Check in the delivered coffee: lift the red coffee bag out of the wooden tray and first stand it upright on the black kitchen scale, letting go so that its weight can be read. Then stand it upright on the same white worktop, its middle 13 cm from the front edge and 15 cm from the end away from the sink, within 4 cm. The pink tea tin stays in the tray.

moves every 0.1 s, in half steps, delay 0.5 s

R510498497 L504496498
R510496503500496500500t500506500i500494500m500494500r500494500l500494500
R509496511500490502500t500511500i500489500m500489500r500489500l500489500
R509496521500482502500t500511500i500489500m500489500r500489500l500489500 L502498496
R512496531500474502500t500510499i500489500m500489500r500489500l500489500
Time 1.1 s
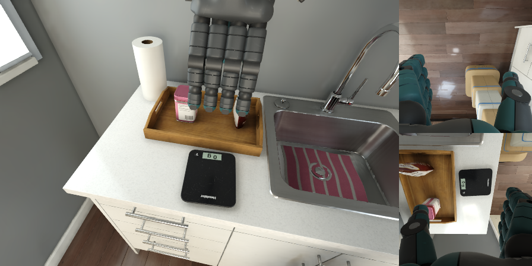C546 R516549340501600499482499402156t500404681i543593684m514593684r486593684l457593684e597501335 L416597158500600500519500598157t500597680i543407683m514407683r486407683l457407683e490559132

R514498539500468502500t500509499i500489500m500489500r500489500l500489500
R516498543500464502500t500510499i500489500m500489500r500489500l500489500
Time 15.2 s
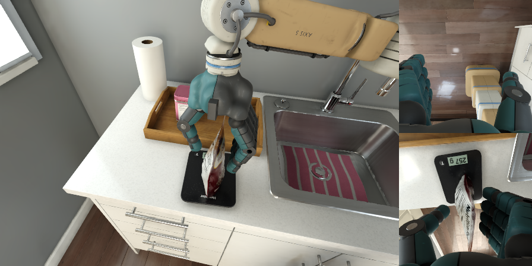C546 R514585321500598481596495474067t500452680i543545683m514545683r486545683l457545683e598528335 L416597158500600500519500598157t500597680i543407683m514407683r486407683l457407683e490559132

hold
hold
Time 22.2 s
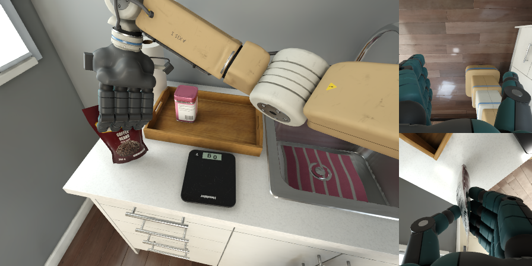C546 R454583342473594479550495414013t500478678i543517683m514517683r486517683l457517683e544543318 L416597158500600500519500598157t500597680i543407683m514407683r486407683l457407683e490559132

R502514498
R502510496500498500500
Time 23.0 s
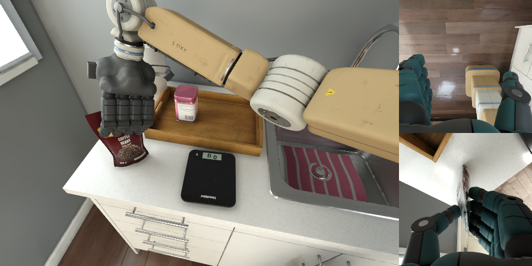C546 R453588342473594479551495414013t500478679i543517683m514517683r486517683l457517683e543545317 L416597158500600500519500598157t500597680i543407683m514407683r486407683l457407683e490559132

Rt500499500i500501500m500501500r500501500l500501500
Rt500498500i500502500m500502500r500502500l500502500
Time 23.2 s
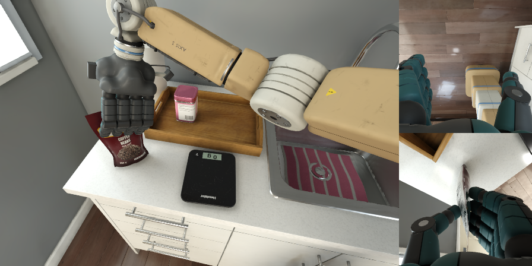C546 R453588342472594479551496414013t500478679i543517683m514517683r486517683l457517683e543545317 L416597158500600500519500598157t500597680i543407683m514407683r486407683l457407683e490559133

Rt500498500i500502500m500502500r500502500l500502500
R504504496t500498500i500502500m500502500r500502500l500502500
Rt500494500i500507500m500507500r500507500l500507500 L504496496
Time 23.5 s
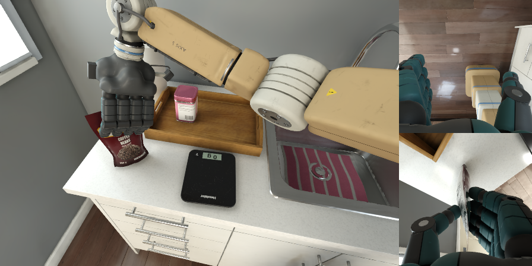C546 R453588342472594479551496414014t500478679i543517683m514517683r486517683l457517683e543545317 L416597158500600500519500598157t500597680i543407683m514407683r486407683l457407683e490559133

Rt500486501i500515500m500515500r500515500l500513500
R504494496t500478501i500519500m500521500r500520500l500517500
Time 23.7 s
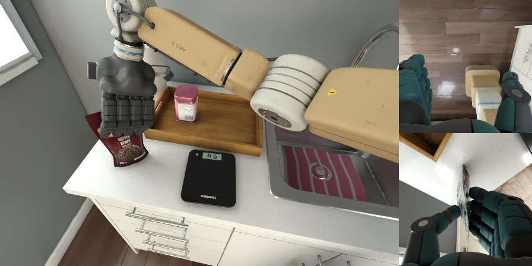C546 R453589342473594479551496414017t500476679i543519683m514519683r486519683l457519683e543545317 L416597158500600500519500598157t500597680i543407683m514407683r486407683l457407683e490559133

R504486496t500478501i500519500m500521500r500520500l500519500
R508474498498502502500t500479500i500518500m500519500r500518500l500518500
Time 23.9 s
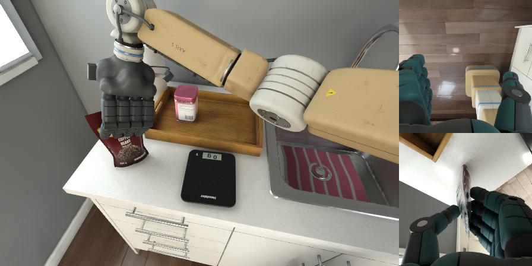C546 R453589342473594479551495414019t500475679i543520683m514520683r486520683l457520683e543545317 L416597159500600500519500598157t500597680i543407683m514407683r486407683l457407683e490559133

R512460501498500504500t500480500i500518500m500518500r500518500l500518500
R520442505496500508500t500480500i500518500m500518500r500518500l500518500
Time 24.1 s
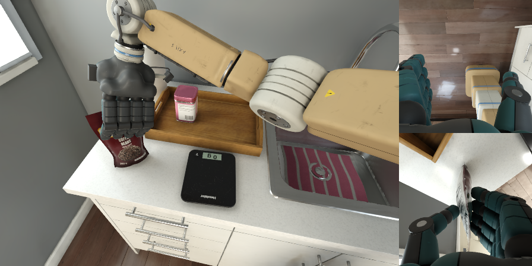C546 R453590342473594479551495414028t500471679i543525683m514525683r486525683l457525683e543545317 L416597158500600500519500598157t500597680i543407683m514407683r486407683l457407683e490559132

R524424507493500510500t500479500i500519500m500519500r500519500l500519500
R528412510493500510500t500478500i500519500m500519500r500519500l500519500
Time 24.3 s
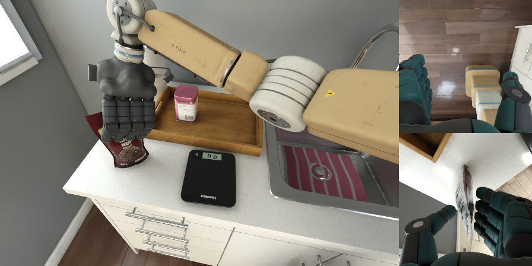C546 R453588342473594479550495414058t500457680i543541683m514541683r486541683l457541683e543545317 L416597158500600500519500598157t500597680i543407683m514407683r486407683l457407683e490559132

R528406510493500512500t500478500i500519500m500519500r500519500l500519500
R526410509493502512500t500478500i500519500m500519500r500519500l500519500
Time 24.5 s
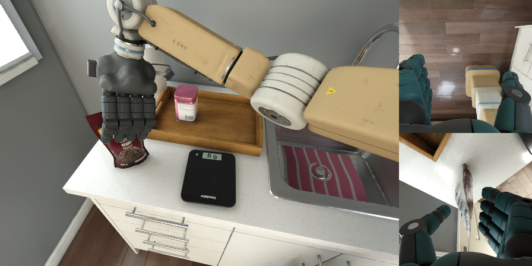C546 R454585342471593478550495414073t500449680i543548683m514548683r486548683l457548683e544544318 L416597158500600500519500598157t500597680i543407683m514407683r486407683l457407683e490559132

R524420507493500510500t500480500i500514501m500514501r500514501l500514501
R520436505496500508500t500483500i500517500m500517500r500517500l500517500
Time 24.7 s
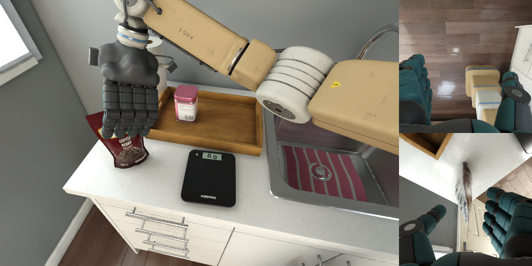C546 R456577343468592476550495414094t500439681i543559683m514559683r486559683l457559683e548541321 L416597158500600500519500598157t500597680i543407683m514407683r486407683l457407683e490559132

R514454503498500506500
R508476498t500494499
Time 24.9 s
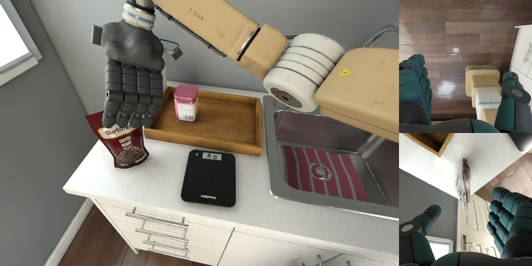C546 R459565345463589474550495414123t500424681i543573684m514573684r486573684l457573684e551537324 L416597158500600500519500598157t500597680i543407683m514407683r486407683l457407683e490559132

hold
hold
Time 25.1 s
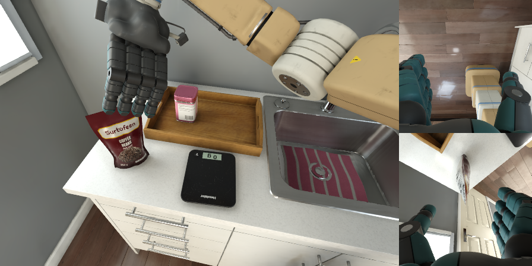C546 R461559346461588472550495414141t500415681i543581684m514581684r486581684l457581684e554533327 L416597158500600500519500598157t500597680i543407683m514407683r486407683l457407683e490559132

hold
hold
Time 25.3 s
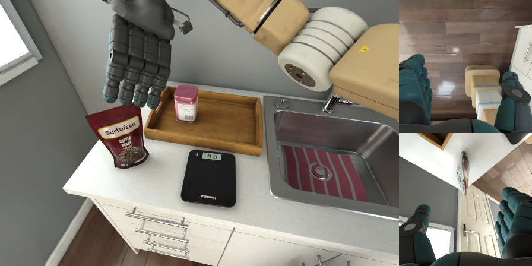C546 R462554347459587471550495414156t500406681i543591684m514591684r486591684l457591684e556530328 L416597158500600500519500598157t500597680i543407683m514407683r486407683l457407683e490559132

hold
R502498496
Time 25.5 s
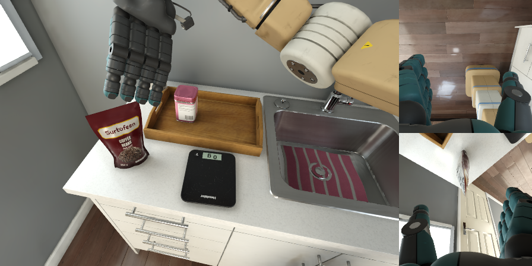C546 R462553347459586471551495414156t500404680i543593684m514593684r486593684l457593684e556530328 L416597158500600500519500598157t500597680i543407683m514407683r486407683l457407683e490559132

hold
hold
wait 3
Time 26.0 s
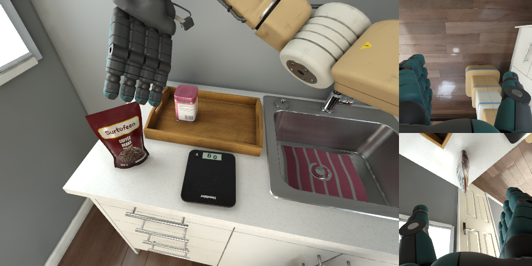C546 R462553347459586471551495414156t500404680i543593684m514593684r486593684l457593684e556530328 L416597158500600500519500598157t500597680i543407683m514407683r486407683l457407683e490559132

hold
hold
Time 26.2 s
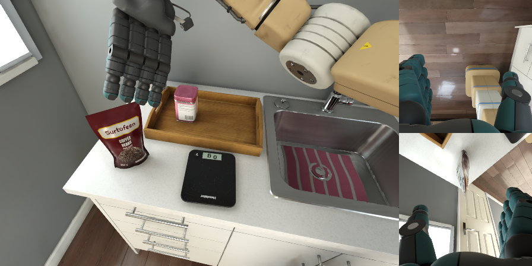C546 R462553347459586471551495414156t500404680i543593684m514593684r486593684l457593684e555530328 L416597158500600500519500598157t500597680i543407683m514407683r486407683l457407683e490559132

hold
hold
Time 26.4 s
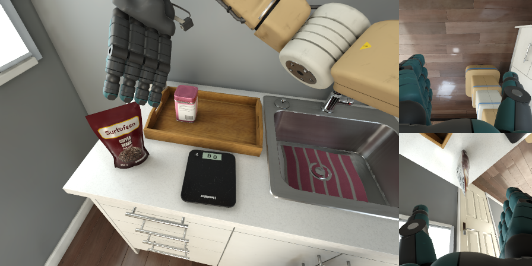C546 R462553347459586471551495414156t500404680i543593684m514593684r486593684l457593684e555530328 L416597158500600500519500598157t500597680i543407683m514407683r486407683l457407683e490559132

hold
hold
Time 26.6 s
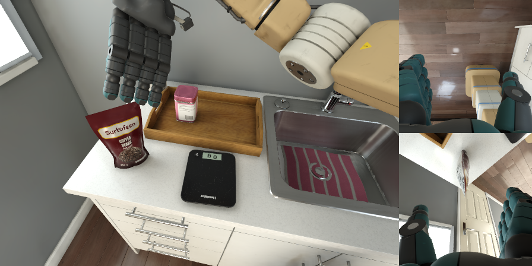C546 R462553347459586471551495414156t500404680i543593684m514593684r486593684l457593684e555530328 L416597158500600500519500598157t500597680i543407683m514407683r486407683l457407683e490559132

hold
hold
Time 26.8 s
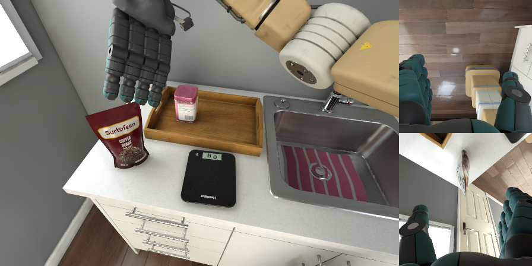C546 R462553347459586471551495414156t500404680i543593684m514593684r486593684l457593684e555530328 L416597158500600500519500598157t500597680i543407683m514407683r486407683l457407683e490559132

done
